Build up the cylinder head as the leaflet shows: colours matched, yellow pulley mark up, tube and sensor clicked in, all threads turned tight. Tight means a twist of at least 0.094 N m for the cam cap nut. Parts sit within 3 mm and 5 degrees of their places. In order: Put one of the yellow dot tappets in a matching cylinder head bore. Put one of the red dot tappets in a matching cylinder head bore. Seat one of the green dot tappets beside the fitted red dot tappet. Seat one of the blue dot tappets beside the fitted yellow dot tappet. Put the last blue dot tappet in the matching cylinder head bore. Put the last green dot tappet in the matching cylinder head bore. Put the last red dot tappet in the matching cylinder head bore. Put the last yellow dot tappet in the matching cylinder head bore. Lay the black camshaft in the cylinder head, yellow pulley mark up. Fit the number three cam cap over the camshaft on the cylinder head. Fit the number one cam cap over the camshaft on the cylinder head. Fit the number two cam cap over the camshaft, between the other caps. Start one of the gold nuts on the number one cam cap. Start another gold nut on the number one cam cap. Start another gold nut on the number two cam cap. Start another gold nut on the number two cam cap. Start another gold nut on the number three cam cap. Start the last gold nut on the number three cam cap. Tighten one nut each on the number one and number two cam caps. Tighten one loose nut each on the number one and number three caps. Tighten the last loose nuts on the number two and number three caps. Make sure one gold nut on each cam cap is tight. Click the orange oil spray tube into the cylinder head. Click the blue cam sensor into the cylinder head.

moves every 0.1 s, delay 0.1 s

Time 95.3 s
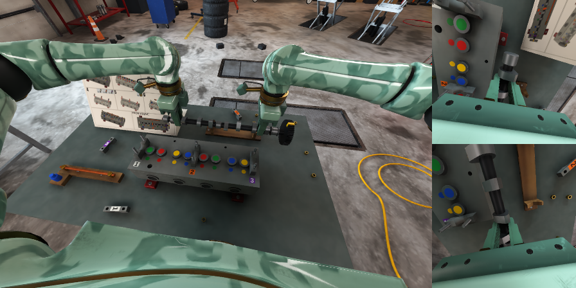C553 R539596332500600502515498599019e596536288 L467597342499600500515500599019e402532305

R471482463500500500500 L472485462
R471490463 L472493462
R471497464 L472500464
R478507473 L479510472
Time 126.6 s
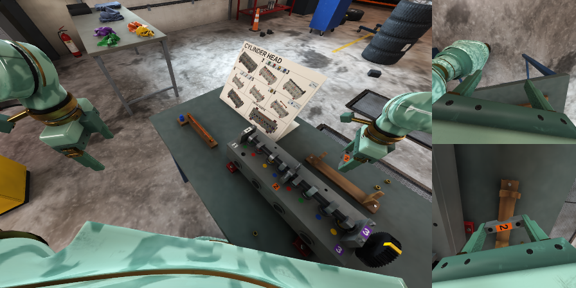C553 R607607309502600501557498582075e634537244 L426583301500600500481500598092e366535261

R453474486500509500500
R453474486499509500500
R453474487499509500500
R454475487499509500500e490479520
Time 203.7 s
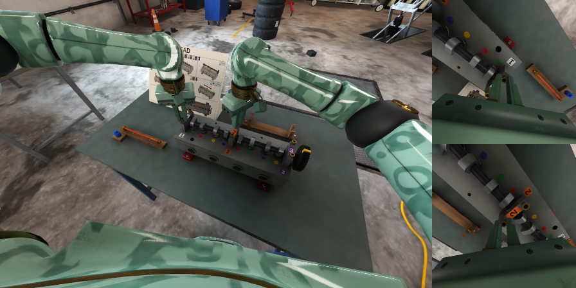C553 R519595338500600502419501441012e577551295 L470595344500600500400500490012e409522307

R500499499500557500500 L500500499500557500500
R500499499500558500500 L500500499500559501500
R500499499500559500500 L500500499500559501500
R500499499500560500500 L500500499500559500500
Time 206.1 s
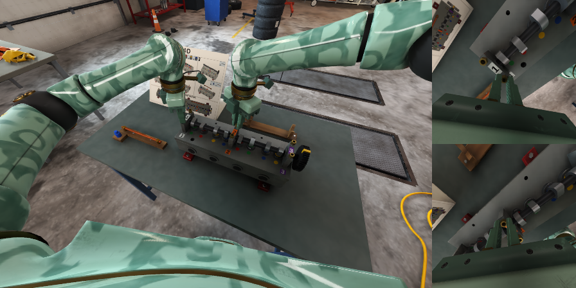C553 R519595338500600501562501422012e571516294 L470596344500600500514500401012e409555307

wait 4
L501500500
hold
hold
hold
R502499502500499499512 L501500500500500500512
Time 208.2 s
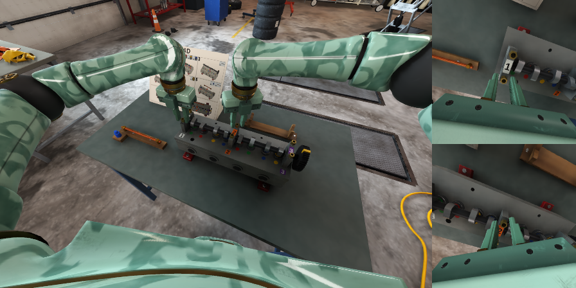C553 R519595338500600501595500531024e577528295 L470596344500600499597500478024e407546308

R500500499501439499500 L500499499500439500500
R500500499500439500500 L500499499500439500500
R500500499500439500500 L500499500500439500500
R500499499500440500500 L500500500500441500500
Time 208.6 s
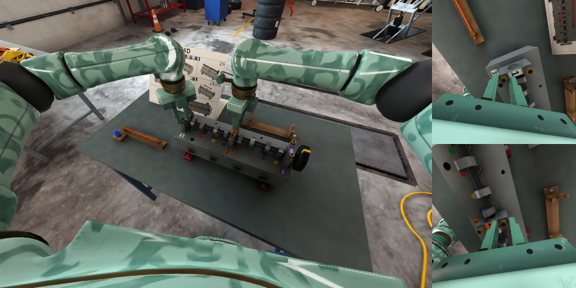C553 R520595338500600502548498588024e578535296 L470596344500600499586500551024e407540308

R499499500501440500500 L500500499500441500500
R499500500500440500500 L500499499500440500500
R500500499500440500500 L500499499500439500500
R500500499500439500500 L500499499500439500500
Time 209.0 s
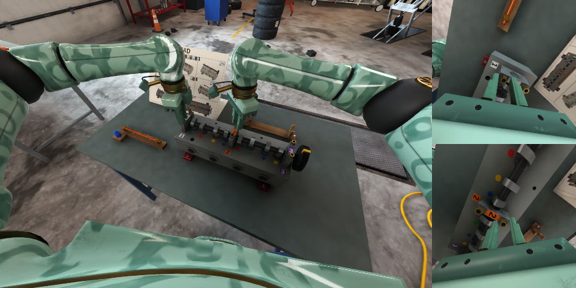C553 R519595338500600502454499589024e578543296 L470596344500600500506500600024e407535308

R500500499501439500500 L500499499500439500500
R499500499501440500500 L500499500500440500500
R500499500501440500500 L500499500500440500500
R500499500500440499500 L501499499500440500500
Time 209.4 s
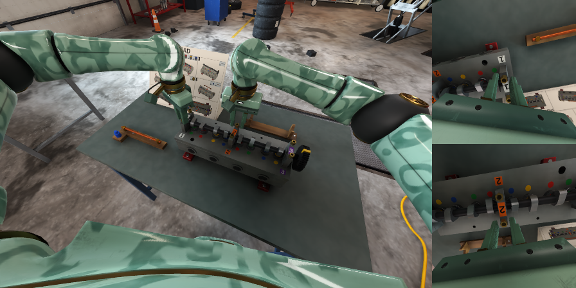C553 R519595338500600502402499522024e577549295 L470596344500600500427500568024e408529308

R500500499500439499500 L501499499500439500500
R499500499500440500500 L500500499500440499500e506483499
R500500499500439500500 L500500500500439499500
R500500500500443500500 L500499499500443500500
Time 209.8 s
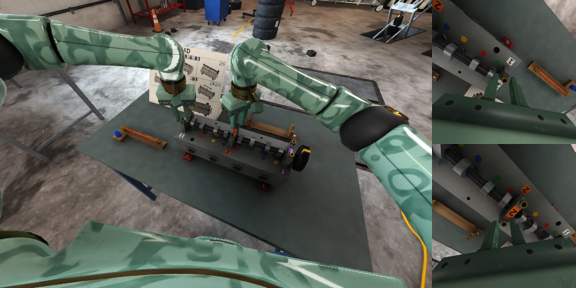C553 R519595338500600502420501439024e575555295 L470596344500600500401500488024e410522308

R500499500501463500500 L500498500500464500500
R500499499501486500476 L500499499500486500476
R500500499500498500500
hold
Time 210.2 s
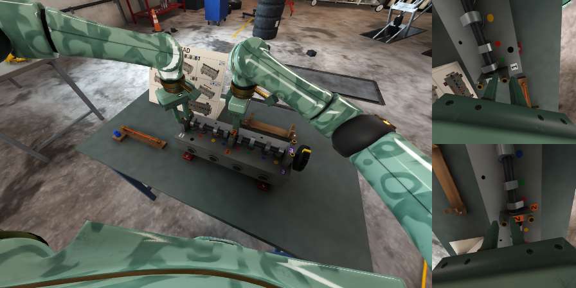C553 R519595338500600502464502407023e574559294 L470596344500600499421500438014e412517307

hold
R500500500500504500500 L501499500500504500500
R500500500500524500500 L501500500500524500500
R500500500500547500500 L501500500500547500500
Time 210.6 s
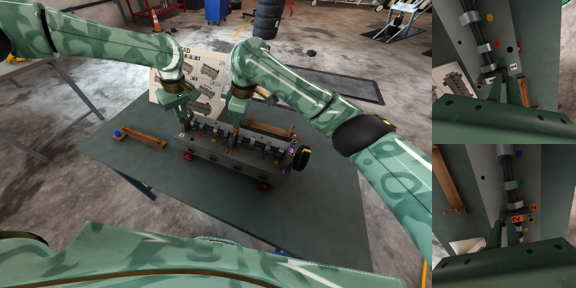C553 R520595338500600502462502408012e574559294 L470596344500600499420499440012e412517307

R500500500500558500500 L501500500500559500500
R500500500500560500500 L501500500500561499500
R500500500500561500500 L501500500500561499500
R500500500500560500500 L501500500500561500500
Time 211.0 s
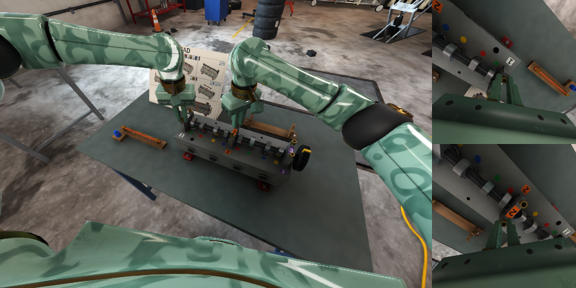C553 R520595338500600502414501449012e576552295 L470596344500600500400500499012e409524308

R500500500500561500500e503488501 L501500500500562500500
R500500500500561501500 L501500500500562500500
R500500500500561501500 L501500500500562500500
R500500500500560500500 L501500500500561500500
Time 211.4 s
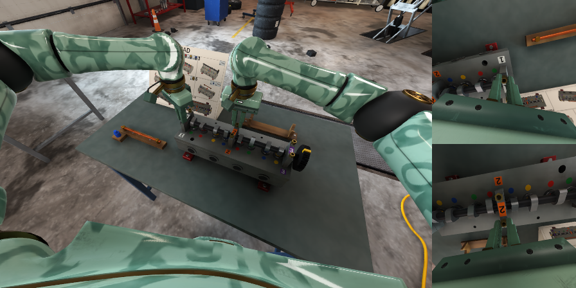C553 R520594338500600502410499544012e578546296 L470596343500600500444500583012e407530308

R500500500500561500500 L501500500500562500500
R500500500500560500500 L501500500500561500500e499511500
R500500500500561500500 L501500500499562500500
R500500500500561500500 L501500500499562500500
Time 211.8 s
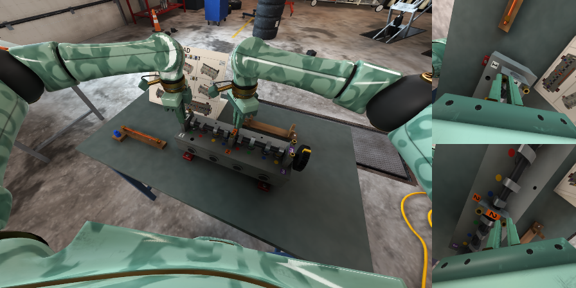C553 R520594338500600502464498593012e579539296 L470596344500600500516500599012e407536308

R500500500500561500500 L501500500500562500500
R500500501500560500500 L501500500500561499500
R500500501500560500500 L500500500500561500500
R500500501500561500500 L500500500500562500500
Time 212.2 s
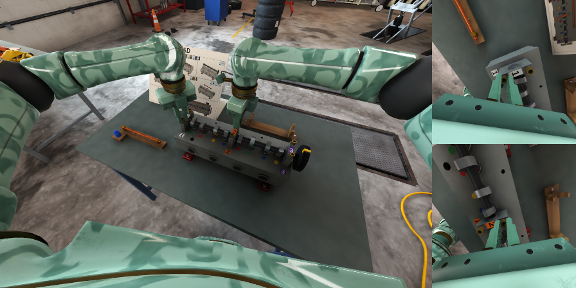C553 R520595338500600501558499582012e578532296 L470596344500600499591501542012e407542308

R500500501501561500500 L501500500500562500500
R500500501501560500500 L501500500500561500500
R501500501501560500500 L501500500499560500500
R501500502500561500500 L500500500499560500500
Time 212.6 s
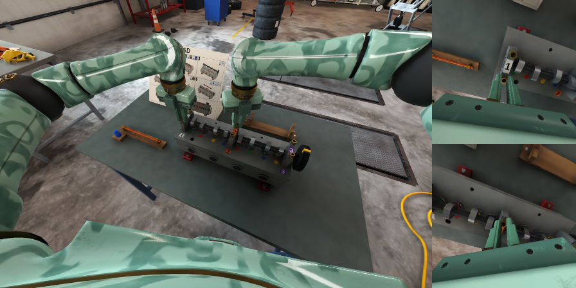C553 R519595338500600501600500508012e576525295 L470596344500600500590500456012e407548308

R501500502500561500500 L500500500500561500500
R501500502501557500500 L500500500500557500500
R501500502501537500500 L500500500500537500500
R502500502501514499512 L500500500500514500512
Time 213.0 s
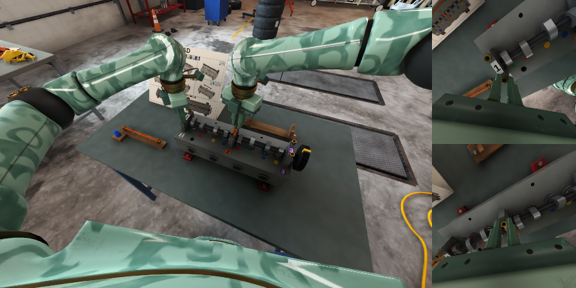C553 R519595338500600501572501430012e573518294 L470596344500600500526500403012e409554308

R502500502501502499500
hold
hold
R499499498 L500499499
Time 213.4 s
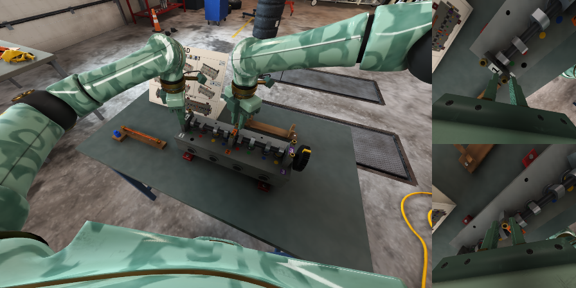C553 R520595338500600502562501421024e572517294 L470596343500600500514500401024e409555307

hold
hold
hold
R500500499500476500500 L500499500500476500500
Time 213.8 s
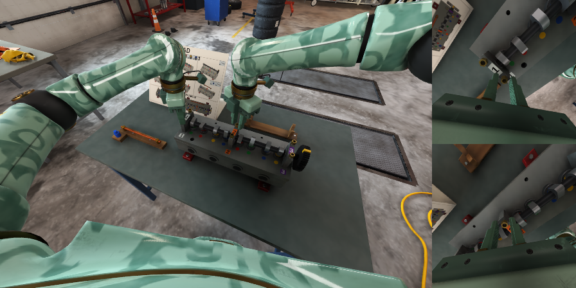C553 R519595338500600502562501422024e572517294 L470596344500600500514500401024e409555307

R500500499500451500500 L500499499500452500500
R500500500500440500500e508517503 L500499500500440500500
R500499500500440500500 L500500500500440500500
R500499499500439500500 L500500500500439500500
